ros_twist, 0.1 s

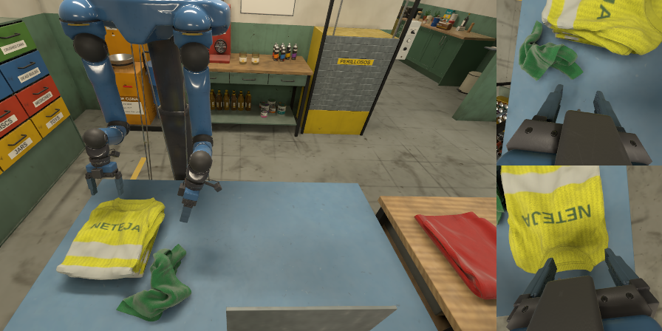R 439 -85 973, 30 5 -95, 17 -99 0, 94. L 497 265 983, 29 -26 -92, -95 -21 -24, 61. Base. Camera 1014 539 1690, -76 -7 -65, -13 99 5

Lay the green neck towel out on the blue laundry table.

right_twist: {linear: {x: 0.000, y: 0.000, z: 0.000}, angular: {x: 0.00, y: 0.00, z: 0.00}}
right_gripper: {position: 0.094}
left_twist: {linear: {x: 0.062, y: -0.044, z: -0.111}, angular: {x: 0.21, y: 0.23, z: 0.00}}
left_gripper: {position: 0.051}
cmd_vel: {linear: {x: 0.000, y: 0.000}, angular: {z: 0.00}}
